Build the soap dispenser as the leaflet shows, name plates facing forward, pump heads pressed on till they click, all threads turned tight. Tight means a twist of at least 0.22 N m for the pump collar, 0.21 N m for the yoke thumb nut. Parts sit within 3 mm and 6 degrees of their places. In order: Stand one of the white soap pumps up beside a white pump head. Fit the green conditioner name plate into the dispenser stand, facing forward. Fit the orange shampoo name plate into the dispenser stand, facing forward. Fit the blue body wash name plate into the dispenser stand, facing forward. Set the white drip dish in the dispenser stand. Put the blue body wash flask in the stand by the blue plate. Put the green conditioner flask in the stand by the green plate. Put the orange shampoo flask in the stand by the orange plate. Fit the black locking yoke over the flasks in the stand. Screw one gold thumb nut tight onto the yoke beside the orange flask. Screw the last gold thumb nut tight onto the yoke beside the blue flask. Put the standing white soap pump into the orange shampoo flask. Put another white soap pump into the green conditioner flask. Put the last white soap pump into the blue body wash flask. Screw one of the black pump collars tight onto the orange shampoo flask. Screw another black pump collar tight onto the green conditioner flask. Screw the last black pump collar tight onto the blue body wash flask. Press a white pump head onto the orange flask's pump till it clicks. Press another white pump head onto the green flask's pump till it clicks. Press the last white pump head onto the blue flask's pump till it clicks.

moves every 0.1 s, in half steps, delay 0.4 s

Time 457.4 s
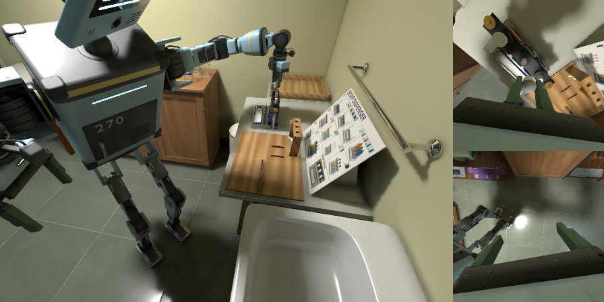C539 R408586321515599501505500400110e331558300 L569607515500600499533499406026e496566537

hold
hold
hold
hold
L500502497
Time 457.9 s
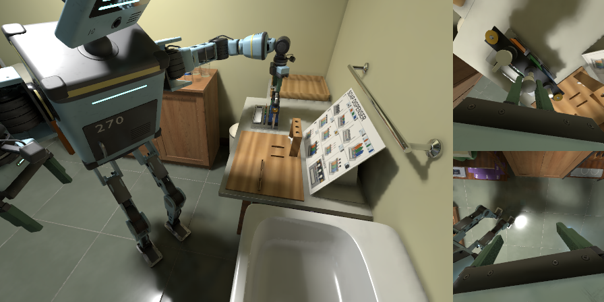C539 R408586321515599501505500400110e331558300 L571614519500600499531500405026e495566537

L501504496499500499500
L503506494499502499500
L501506496
L501508496
L501510499
L500510500
L500510500
